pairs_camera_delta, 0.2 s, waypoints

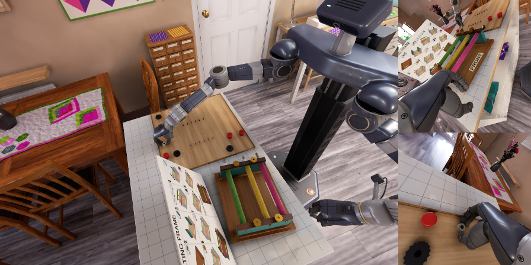R -190 57 1076, 10 64 76, -99 0 13, 23, tips 14 28 124, 24 68 125, 6 65 124, -9 40 62, -22 39 56. L 434 291 686, 10 64 76, 93 21 -30, 32, tips 15 -23 124, 24 -70 125, 6 -70 125, -10 -40 66, -21 -39 59. Base. Camera 1715, -10 -64 -76

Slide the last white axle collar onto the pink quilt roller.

R: position x=+0 y=+1 z=+0 rotation rx=-0.3 ry=+0.2 rz=+0.1 grip=+10 thumb thumb_x=+1 thumb_y=-4 thumb_z=+0 index index_x=+0 index_y=+4 index_z=+0 middle middle_x=+1 middle_y=+5 middle_z=+2 ring ring_x=+0 ring_y=+0 ring_z=+4 little little_x=+0 little_y=+0 little_z=+2 | L: position x=+0 y=+1 z=+0 rotation rx=+0.0 ry=+0.3 rz=+0.4 grip=-1 thumb thumb_x=+1 thumb_y=+0 thumb_z=+0 index index_x=+0 index_y=+1 index_z=+1 ring ring_x=+0 ring_y=+0 ring_z=+0 little little_x=+0 little_y=+0 little_z=-1 | base forward=+0 left=+1 turn_left=+0.0
